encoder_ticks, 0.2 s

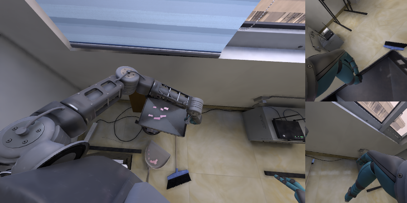R joints 10 138 -50 136 25 -5 94, 348 -467 874, 0 0 -100, 100 0 0, 96, tips 15 -12 123, 21 106 124, 4 106 125, -13 107 122. L joints 66 11 -96 80 69 -57 1, 458 -80 673, -10 28 -95, -29 91 30, 0, tips 20 -31 123, 20 -42 109, 5 -36 96, -9 -35 95. Torso joints 245. Base. Head 37 69. Camera 204 34 1383, 29 22 -93, 61 -80 0
2159,3615,1481,3590,2333,1993,3112,96,15,-12,123,21,106,124,4,106,125,-13,107,122,2801,2172,957,2958,2829,1401,2055,0,20,-31,123,20,-42,109,5,-36,96,-9,-35,95,245,0,0,2048,2472,2831

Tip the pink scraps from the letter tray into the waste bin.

2159,3616,1481,3589,2333,1995,3112,96,15,-12,123,21,106,124,4,106,125,-13,107,122,2764,2066,947,2824,2823,1444,2010,0,22,-64,108,19,-30,100,5,-31,96,-9,-30,90,245,0,0,2048,2471,2831
